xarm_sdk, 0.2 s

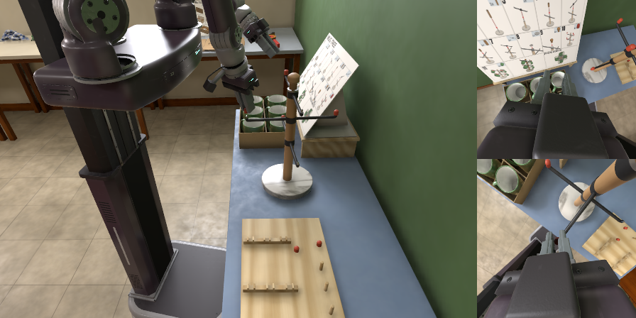R 278 94 293, 16 27 -95, 85 -52 0, 12. L 309 433 351, 68 -18 -71, -25 -97 1, 26. Base. Camera 446 -699 686, -20 79 -58, 97 22 -4
right.set_servo_cartesian([277.9, 93.7, 293.4, -179.8, -18.4, 58.4])
right.set_gripper_position(113)
left.set_servo_cartesian([308.7, 432.8, 351.4, 179.3, -45.1, -14.1])
left.set_gripper_position(236)
base.move(0.0, 0.0, 0.0)

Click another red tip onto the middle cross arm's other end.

right.set_servo_cartesian([280.8, 89.4, 289.7, -179.9, -18.4, 58.4])
right.set_gripper_position(1)
left.set_servo_cartesian([308.9, 433.1, 351.2, 179.3, -45.0, -14.0])
base.move(0.1, 0.0, 0.0)
